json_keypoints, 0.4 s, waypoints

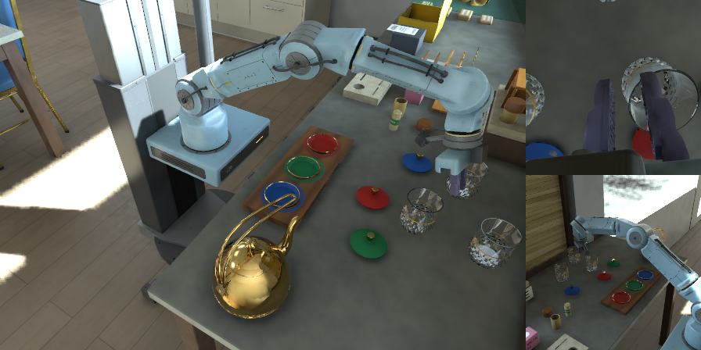R 789 -40 126, 31 -22 -93, -25 -96 14, 20. Camera 721 -728 660, -38 63 -68, 85 52 1
{"arm": {"points": [751.9, -14.4, 237.0, 794.3, -21.1, 123.2, 784.2, -59.4, 128.7]}}

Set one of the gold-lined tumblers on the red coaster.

{"arm": {"points": [798.2, -19.4, 183.9, 882.2, -26.1, 96.2, 874.7, -65.1, 101.1]}}
